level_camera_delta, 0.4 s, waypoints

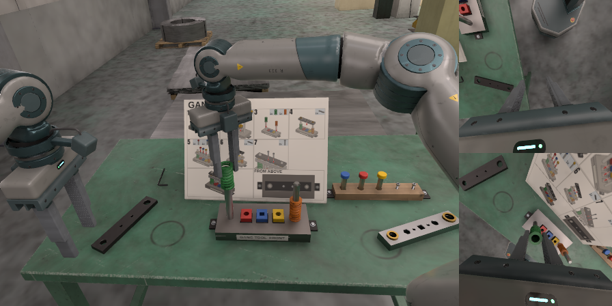R -39 433 602, 0 100 0, 87 0 49, 33. L -294 397 378, 0 100 0, -8 0 -100, 57. Base. Camera 1485, -4 54 84, 100 7 0

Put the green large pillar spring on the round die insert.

R501554500500500500467 L500500500 B500500500
